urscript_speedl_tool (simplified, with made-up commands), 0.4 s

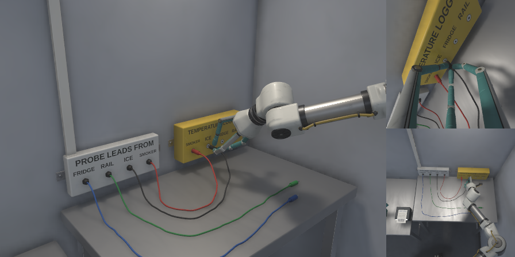R 78 410 1028, -48 67 57, 43 74 -51, 10, tips 0 -12 199, 8 7 201, -8 7 201. Base. Camera 1395, 0 32 95, 100 0 0

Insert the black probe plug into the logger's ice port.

speedl(in_tool([-0.001, -0.029, 0.019, 0.00, 0.00, -0.03]), a=5)
rq_move(255)
set_thumb([0.000, 0.000, 0.000])
set_index([0.000, 0.000, 0.000])
set_middle([0.000, 0.000, 0.000])
set_base([0.000, 0.000, 0.000])
